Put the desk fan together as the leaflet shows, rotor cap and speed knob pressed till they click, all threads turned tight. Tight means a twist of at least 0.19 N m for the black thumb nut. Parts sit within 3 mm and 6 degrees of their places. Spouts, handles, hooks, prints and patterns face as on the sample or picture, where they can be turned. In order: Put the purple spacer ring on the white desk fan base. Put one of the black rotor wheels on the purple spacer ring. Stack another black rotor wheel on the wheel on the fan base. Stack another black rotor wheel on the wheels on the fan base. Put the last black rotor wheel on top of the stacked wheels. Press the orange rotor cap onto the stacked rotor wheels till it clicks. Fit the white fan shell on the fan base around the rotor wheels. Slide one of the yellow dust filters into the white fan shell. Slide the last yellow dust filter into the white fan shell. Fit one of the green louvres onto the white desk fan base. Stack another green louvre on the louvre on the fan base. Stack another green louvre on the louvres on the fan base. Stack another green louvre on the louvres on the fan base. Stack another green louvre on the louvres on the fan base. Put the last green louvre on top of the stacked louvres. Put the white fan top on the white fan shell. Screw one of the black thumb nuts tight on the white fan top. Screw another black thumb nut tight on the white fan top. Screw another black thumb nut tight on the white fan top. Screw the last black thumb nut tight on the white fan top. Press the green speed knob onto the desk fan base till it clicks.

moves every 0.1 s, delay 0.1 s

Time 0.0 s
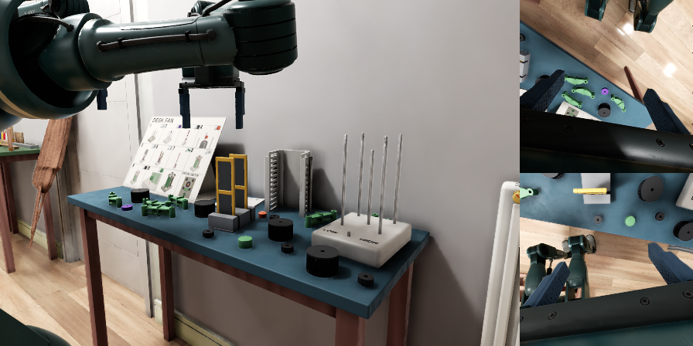C511 R477508423500600499596500473110e502475356 L399496439500600500403500526110e330446469

hold
R500497500 L500497500
R500490500e500491500 L500490500e500491500
R500482500e500482500 L500482500e500482500
R500477500e500477500 L500477500e500477500
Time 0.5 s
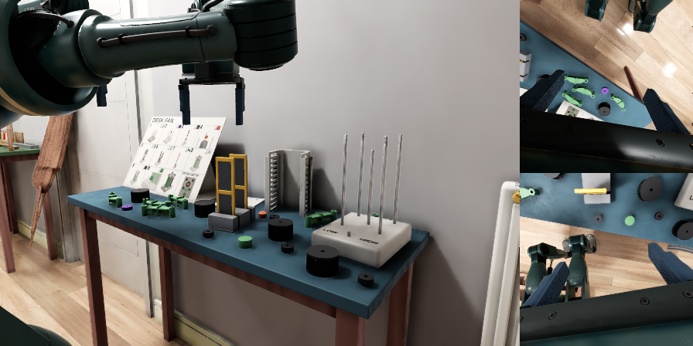C511 R477505423500600499596500473110e502473356 L399493439500600500403500526110e330444469

R500476500e500477500 L500476500e500477500
R500478500e500478500 L500478500e500478500
R500485500e500482499 L500485500e500481501
R500494500 L500494500
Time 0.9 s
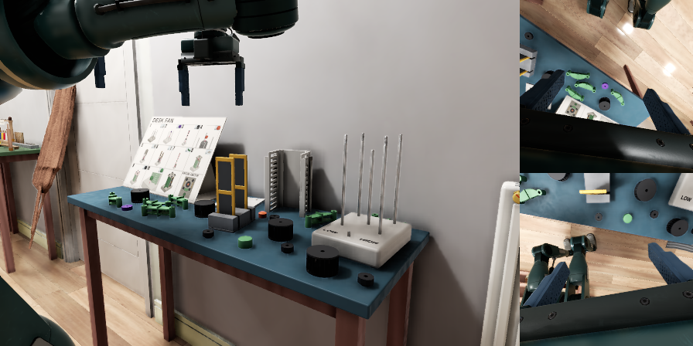C511 R477495422500600499596500473110e502463356 L399483439500600500403500526110e330434469

hold
R500500500
hold
hold
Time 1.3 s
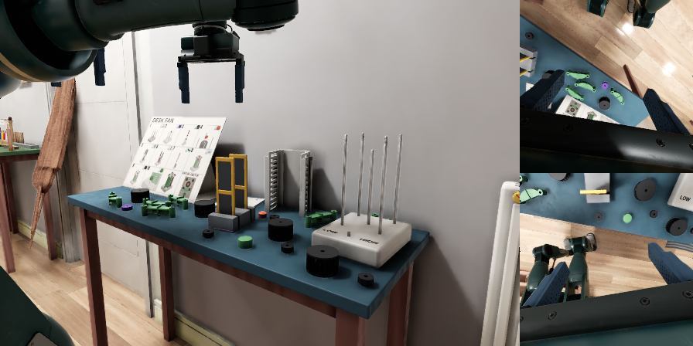C511 R477495422500600499596500473110e502461356 L399483439500600500403500526110e330432469

R491507507497503501460 L500499500500507500500
R481515515494506502460 L500499500500515500500
R471524524489511504460 L500500501500522500500
R463529529485517506460 L500501501500526500500
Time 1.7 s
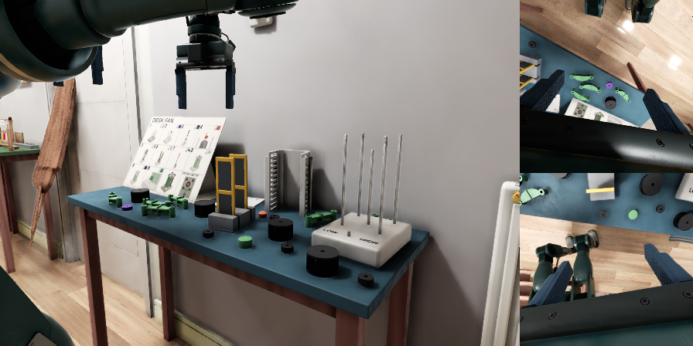C511 R472499427498600493595500468096e503457361 L399483439500600500408500540110e330433469

R459532530483521509460 L500500501500528500500
R457532530482522512465 L500500500500529500500
R458530530482523514500 L500500500500529500500
R458529531482524516500 L500500500501528500500
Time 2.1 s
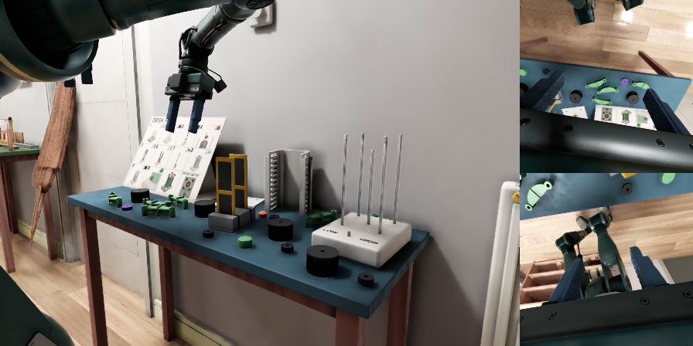C511 R454512439479593470581499441060e500445387 L399483439500600500432500574110e331437471

R457529533484525518500 L500500500501528500500e500505502
R457529534486525519500 L500500499500527500500
R457529535488523519500 L500500500500520500500
R457530536490522519500 L500500500500512500500
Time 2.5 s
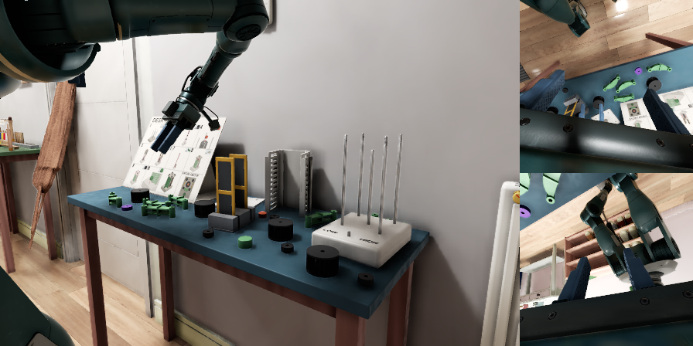C511 R436525453446576463555499417047e493453407 L398483439500600500467500594110e332440472

R458531537492519517500 L500500500500506500500
R459533538495516514500
R460535538498510508500e470534532
R461538537e461532535
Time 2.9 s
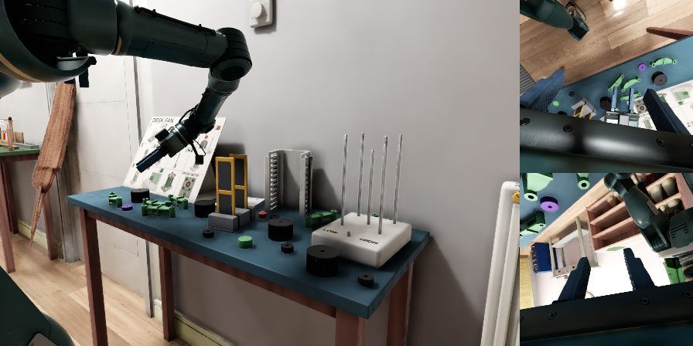C511 R418540468423558472533498406047e486470420 L399483439500600501474500597110e332441472

R462540536501501501500e453533534
R465540532
R475533523
R487523514501501500500
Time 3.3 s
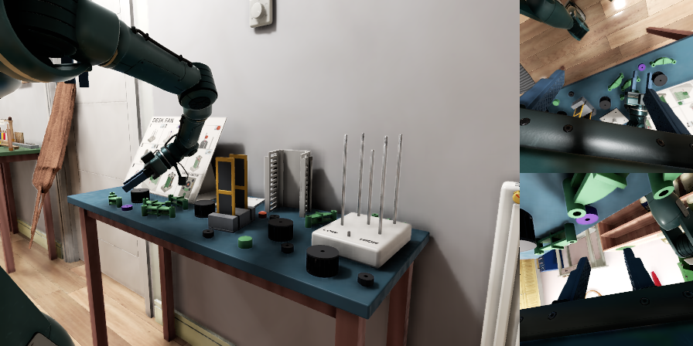C511 R402556481422556473532499405047e466485434 L398483439500600501474500597110e332441472

R496511507
R499504502
hold
hold
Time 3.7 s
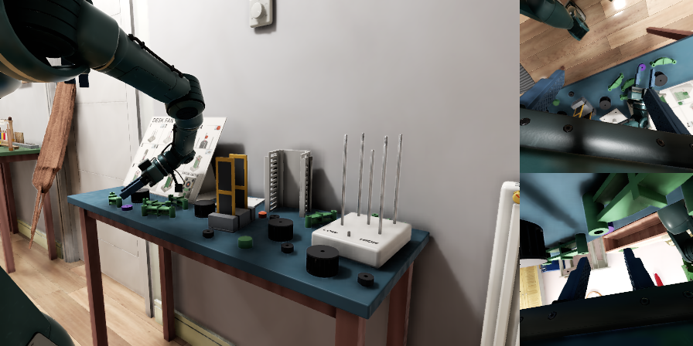C511 R400561484422556474531499405047e459490436 L398483439500600501474500597110e332441472

hold
hold
R503505501500500499500
R505510501
R504515500500501499500
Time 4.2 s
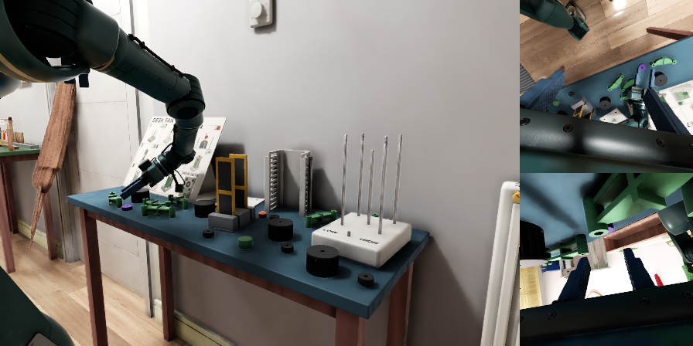C511 R400561484422557474531499405047e458490436 L398483439500600500474500597110e332441472

R502517500
R500514500
R499509500
R500504500
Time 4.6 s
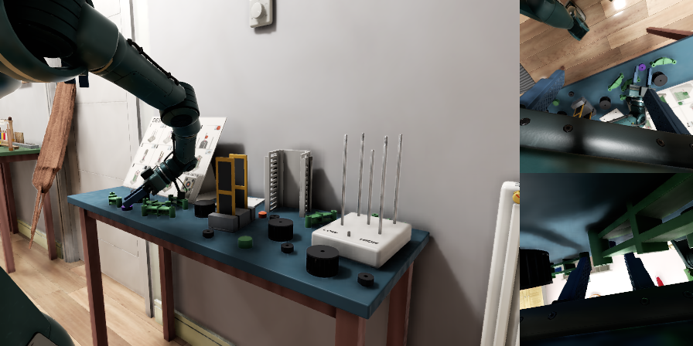C511 R401568484422557475530499405047e455495436 L398483439500600500474500597110e332441472

R500502499
hold
hold
R500500500500500500479
hold
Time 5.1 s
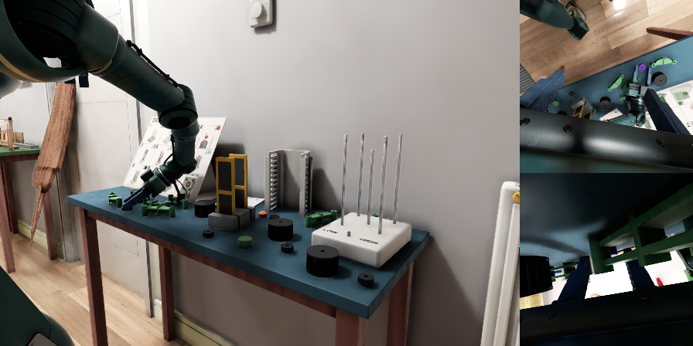C511 R401569484422558475530499405047e454496436 L398483439500600500474500597110e332441472

R500500501
hold
R500500500
hold
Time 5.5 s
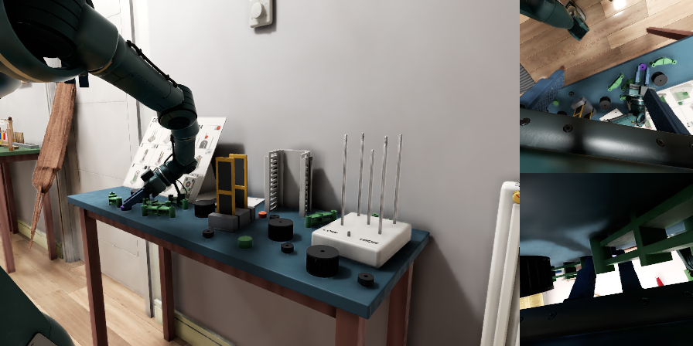C511 R401569484422558475530499405028e454496436 L398483439500600500474500597110e332441472

hold
hold
R500487500
R502472500
R511456497500503500500e538464492
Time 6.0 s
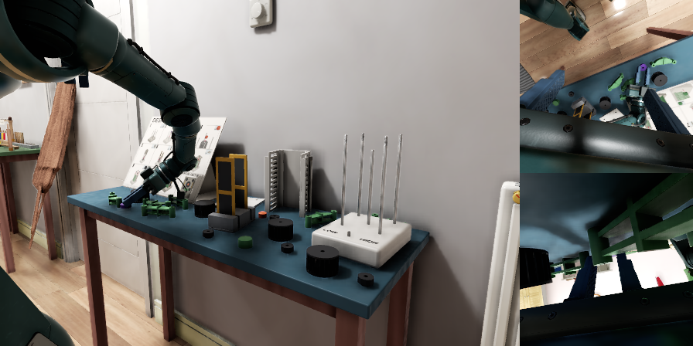C511 R401565484422558475530499405028e456494436 L398483439500600500474500597110e332441472

R520447494500507500500e548457485
R528444491500510500500e551456476
R532446489500512500500
R535447489500514501500
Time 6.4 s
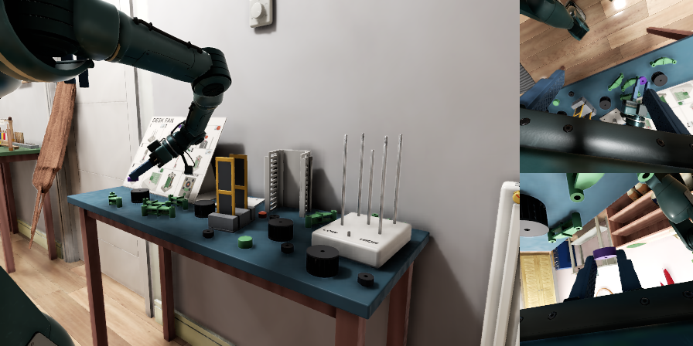C511 R411544481420558484519499402028e474478430 L398483439500600500474500597110e332441472

R536448489500514501500
R536449489499514501500e531469457
R536450488499513500500e526472456
R538450488500512500500e522477455
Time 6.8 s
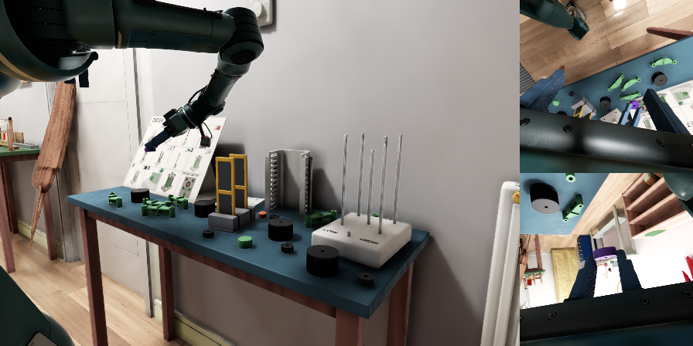C511 R426521477418558502497499400028e491463412 L399483439500600500474500597110e332441472

R536453488500510500500e516480459
R527465491500507500500
R517477494500504500500
R508490497
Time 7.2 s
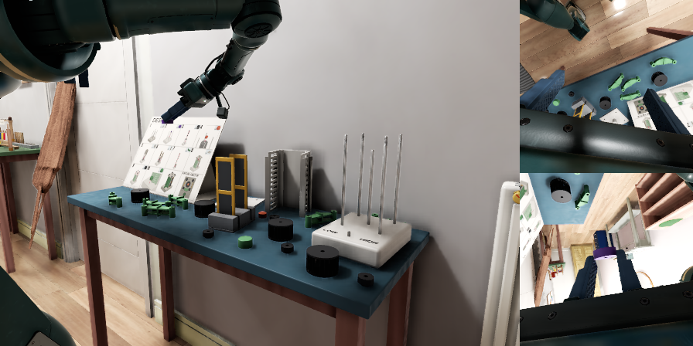C511 R440504473420558514483500401028e499455395 L398483439500600500474500597110e332441472

hold
hold
hold
hold
B501498497
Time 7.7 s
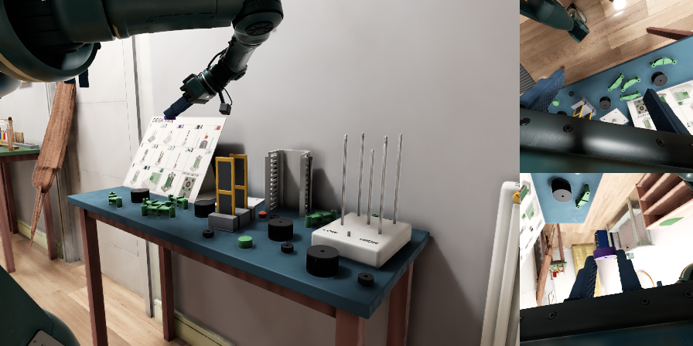C511 R441502472420558514483500401028e500454393 L398483439500600500474500597110e332441472

B504494493
L501500500 B506489488
B509484482
B511480477
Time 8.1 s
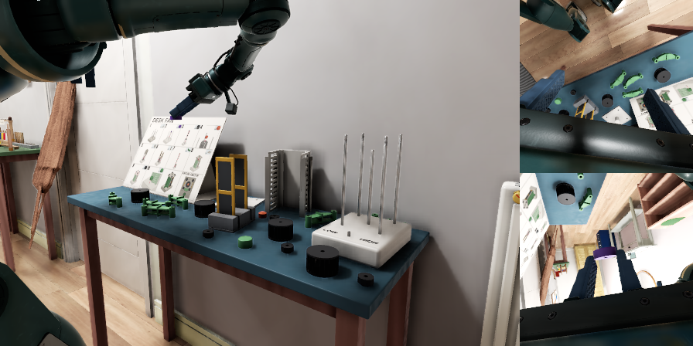C511 R447502471420558516481500402028e503454391 L404483439500600500476500597110e337441474

B513476473
B515473469
B517470466
B518467462
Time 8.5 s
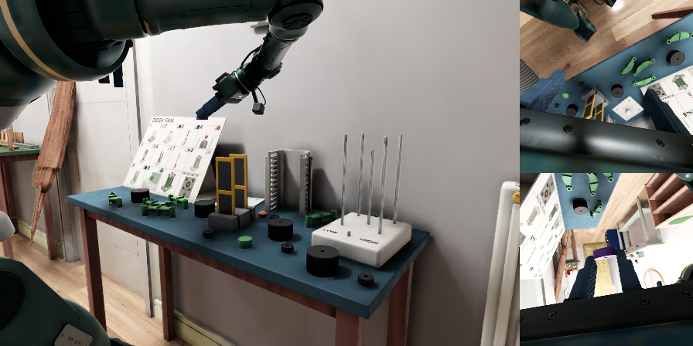C511 R466502467422558522472500404028e514454383 L421483439500600500485500599110e356441478

B519464460
R501500500500500501500 B520462458
B520461457
B521461455
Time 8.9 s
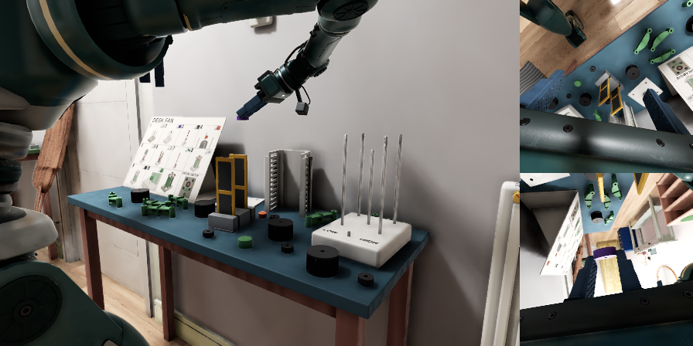C511 R495502458424557532461499408028e531454369 L446483435500600500497500600110e385441482

B521461455
B521461456
B520462458
B519464460
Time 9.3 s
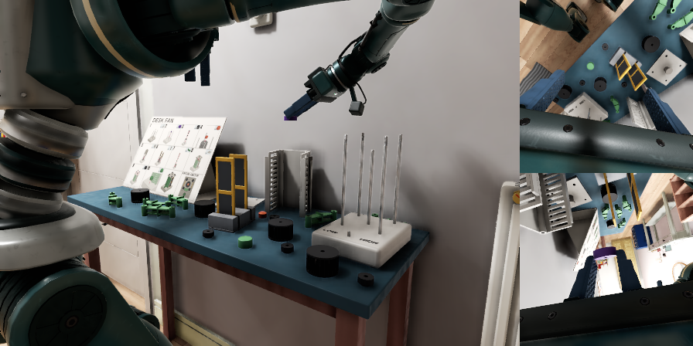C511 R524502444429557542449499414028e548454351 L472483428500600500510500599110e418441483

B518466461
R499500500 B516469465
B515472468
B513476472
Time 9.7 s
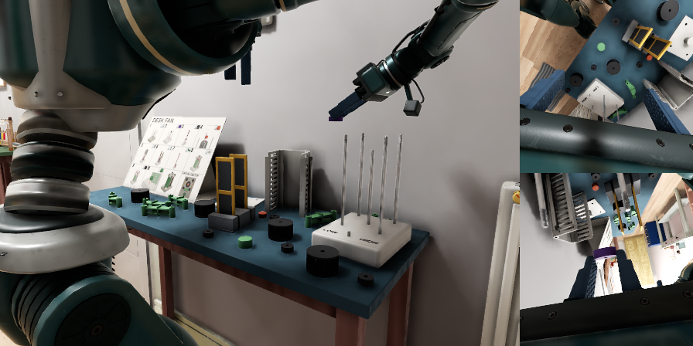C511 R546502429434557549440500420028e561454334 L494483419500600500521500598110e447441479

B512480476
B510484481
B507488486
B504492491
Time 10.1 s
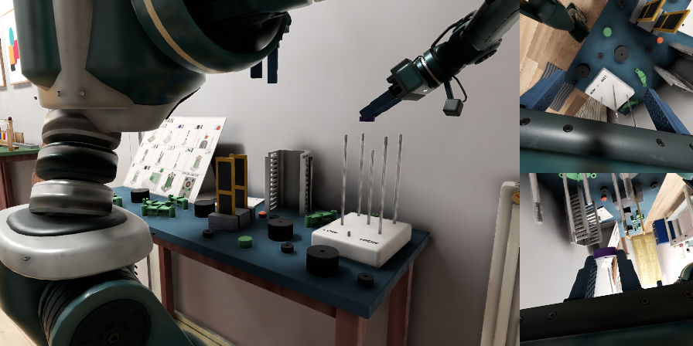C511 R559502420438557554434499424028e568454322 L506483413500600500528500596110e465441476

hold
hold
hold
R501505503
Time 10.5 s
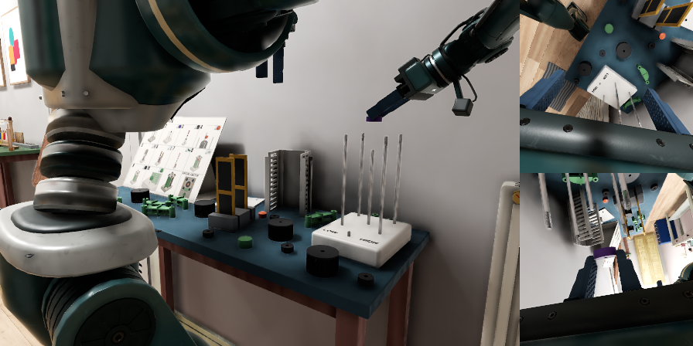C511 R561502418438557554434500425028e569454320 L507483412500600500529500596110e468441475

R502511505
R502521505
R501528502499500500500
R500525500
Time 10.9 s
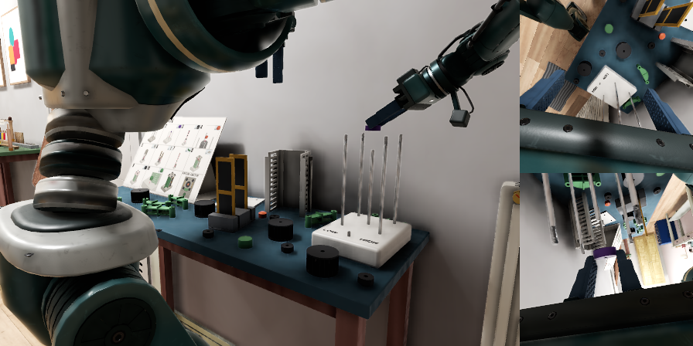C511 R561509420438557554434499425028e570456322 L507483412500600500529500596110e468441475

R500516499
R500507500
hold
hold
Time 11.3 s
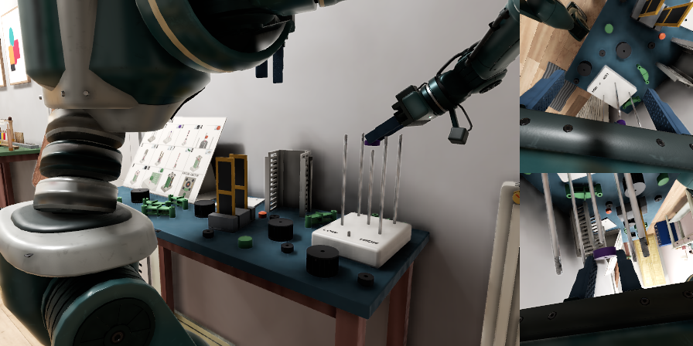C511 R561515419438558553434499425028e570459323 L507483412500600500529500596110e468441475

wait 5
R501501499
R502503499501500499500
R502505499
R501504499
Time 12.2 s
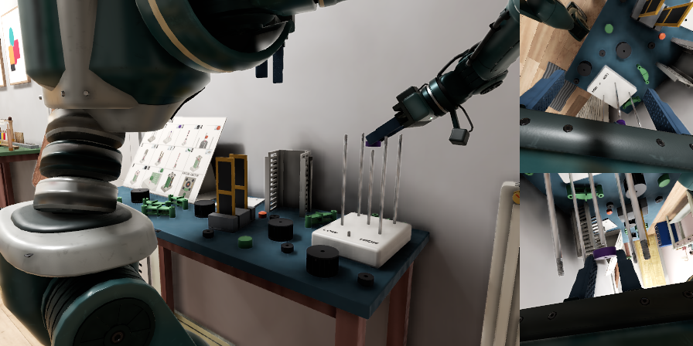C511 R562515419439558554434500425028e570459323 L507483412500600500529500596110e468441475

R500504500
R500505500
R500506500
R500505500
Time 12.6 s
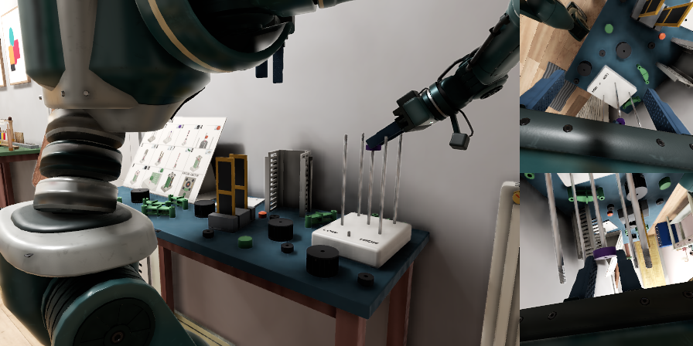C511 R562517419439558554434500425028e570460323 L507483412500600500529500596110e468441475

hold
hold
hold
R500504500
R500512500
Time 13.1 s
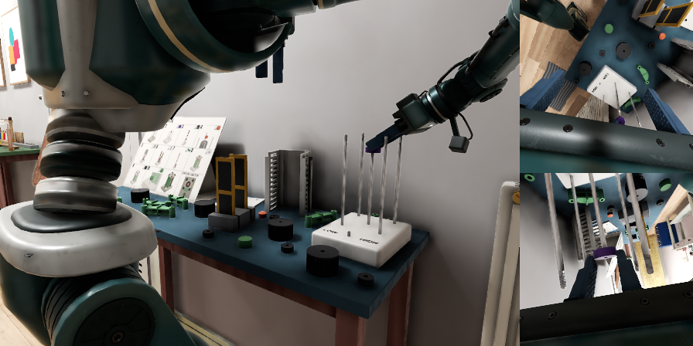C511 R562518419439558554434500425028e570461323 L507483412500600500529500596110e468441475

R500520500
R500526500
R500530500
R500532500
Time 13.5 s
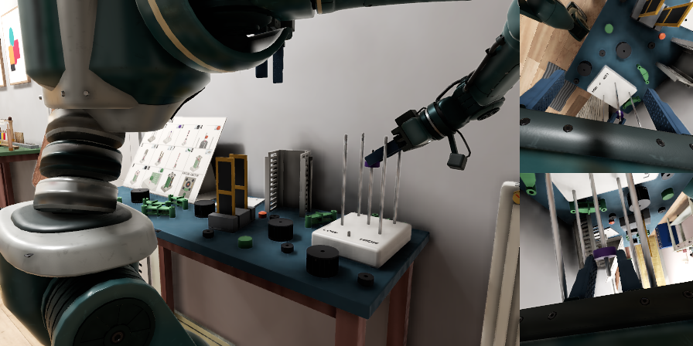C511 R561528419439558554434500425028e571464325 L507483412500600500529500596110e468441475

R501532500500500500500
R500531500
R500531500
R500531500
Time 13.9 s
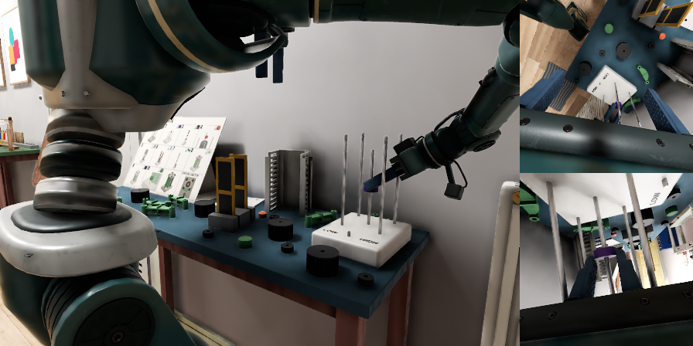C511 R561541419438558554434500425028e571471328 L507483412500600500529500596110e468441475

R501531499
R500531500
R500527500
R500518500
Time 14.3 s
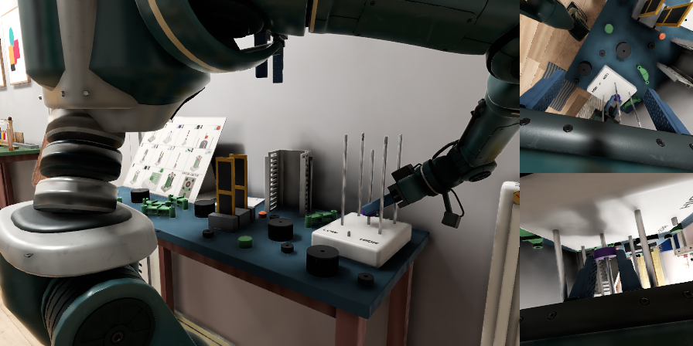C511 R561554419438558553435500424028e571479332 L507483412500600500529500596110e468441475

R500509500
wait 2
R500500500
hold
R500500500500500500508
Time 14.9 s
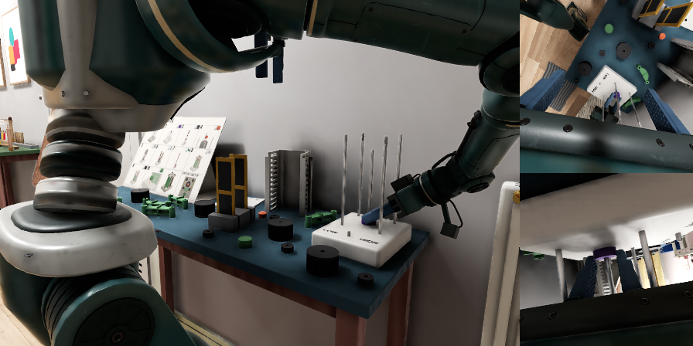C511 R561558419438558553434500424028e570482334 L507483412500600500529500596110e468441475

hold
hold
hold
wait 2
R509494492
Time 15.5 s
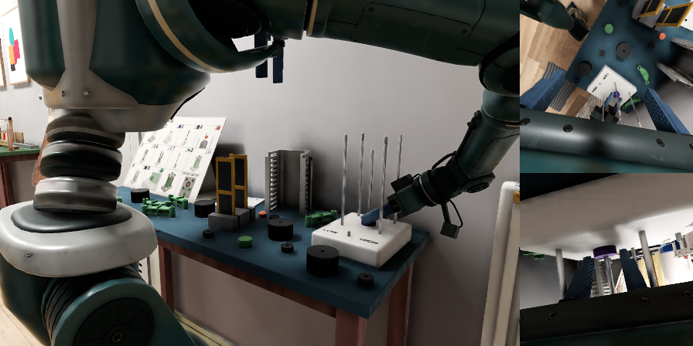C511 R561558419438558553434500424036e570482334 L507483412500600500529500596110e468441475

R520487482
R532480472
R535475465
R518475461502504502500e496484465
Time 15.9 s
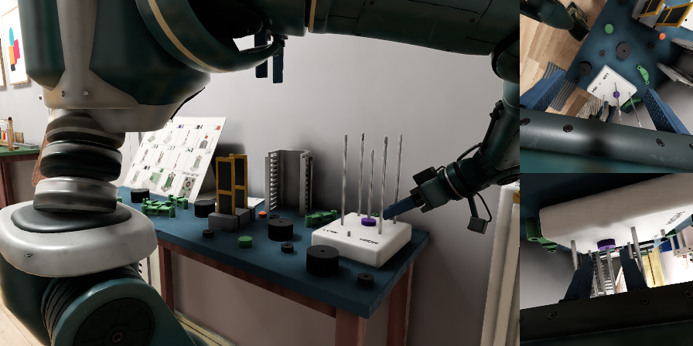C511 R571552410439558554434500425036e570479329 L507483412500600500529500596110e468441475

R493481461504509504500
R467493468506514506500
R451503477507516506500
R443509483507515506500
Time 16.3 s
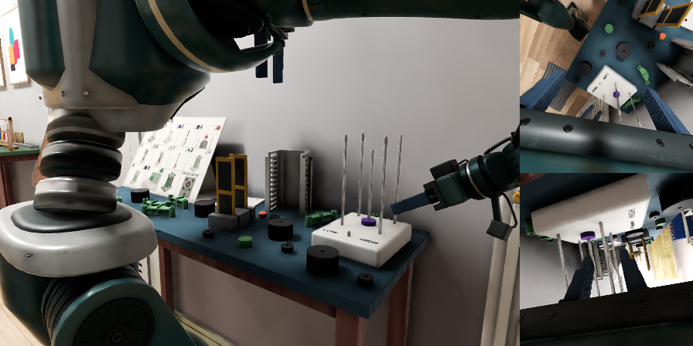C511 R565546395445550566423500436036e566474309 L507483412500600500529500596110e468441475

R442511486506513505500
R439514487504509503500
R442515488502504502500
R456512490
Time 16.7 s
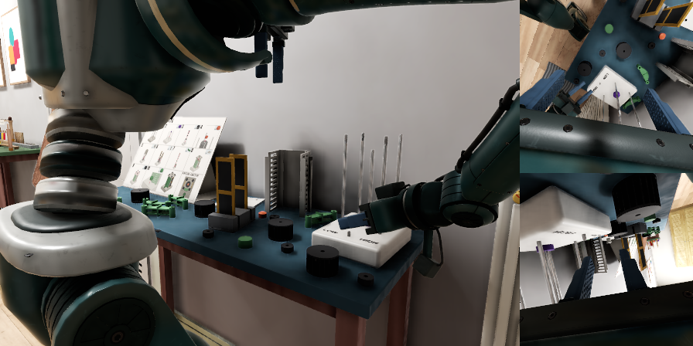C511 R540551389454542578414500449036e557475294 L507483412500600500529500596110e468441475

R471508493
R486504497
hold
hold
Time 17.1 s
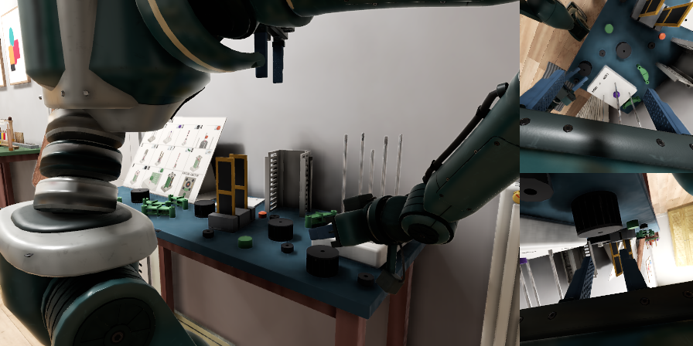C511 R529553386454541579414500450036e555476292 L507483412500600500529500596110e468441475

hold
R500502500500500500540
R500505500500500499540
R500506500500500499538
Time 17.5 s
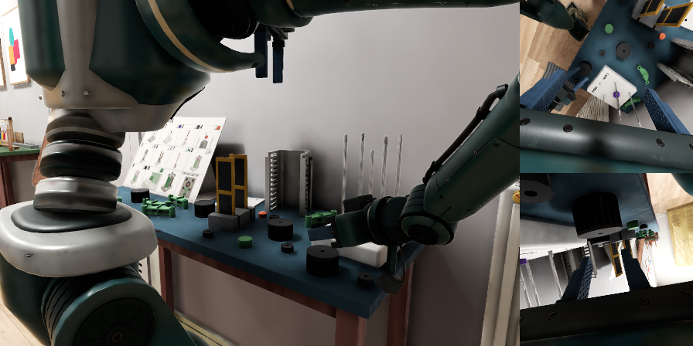C511 R529554386454542578414500449045e555476292 L507483412500600500529500596110e468441475

R500505500
R500505500
R500507500
R500514500e505507509
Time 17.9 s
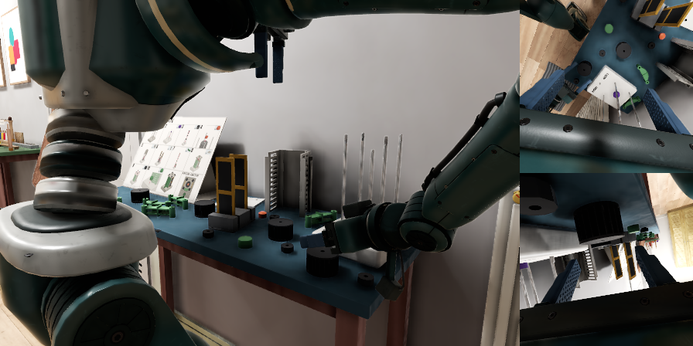C511 R529556386454542578414501449079e556478293 L507483412500600500529500596110e468441475

R500520500
R501519500
R500513500
R500506500
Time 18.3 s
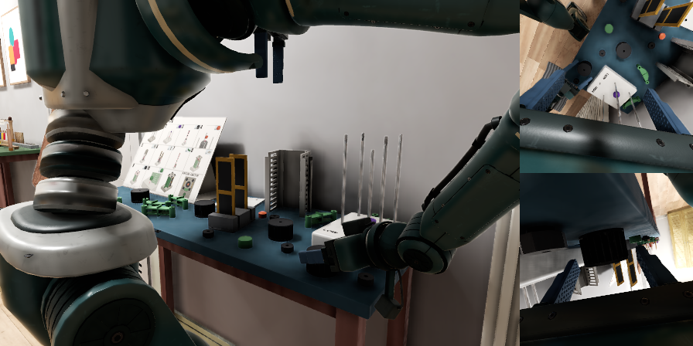C511 R529564386454542578414500449079e558481297 L507483412500600500529500596110e468441475

R500502500
hold
hold
R500500500499500500474
hold
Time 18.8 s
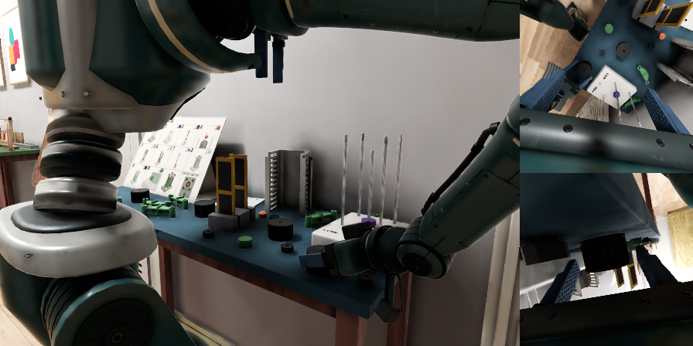C511 R529565386454542578414501449079e558482297 L507483412500600500529500596110e468441475

R500500500500500500500
hold
hold
hold
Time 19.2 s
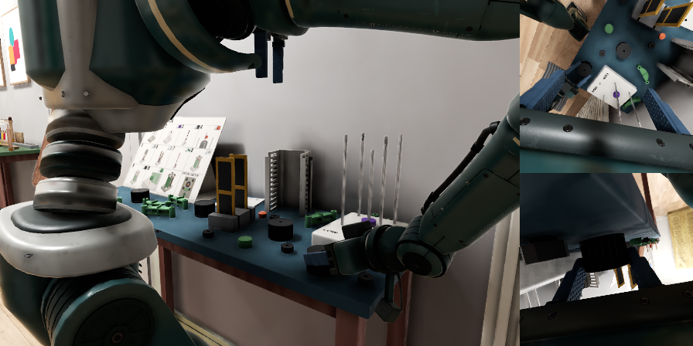C511 R529565386454542578414500449057e558482297 L507483412500600500529500596110e468441475

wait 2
R500488500 L491505508500497501469
R501473501 L481511517501493503500
R503456504500502500500 L470517528501487506500
R505445506 L463522535501483508500
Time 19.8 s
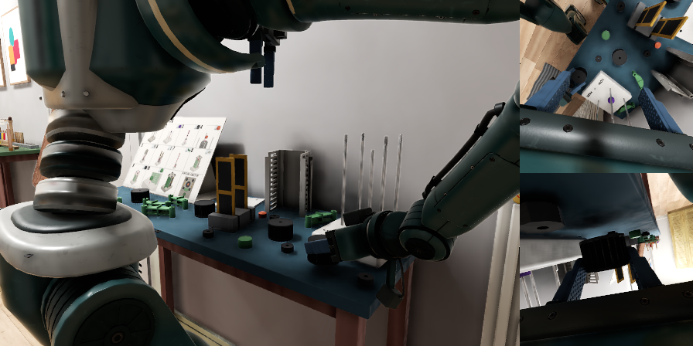C511 R529557387455542578414500450057e557479295 L502486417497600501522500598091e465442478

R509441509500503500500 L459523537501480509500e462512530
R512442513501503501500 L459523536501477510500e459513528
R516444517501503501500 L460522534499475511500e456516525
R520445520500504501500 L460523534498474512500e451518523
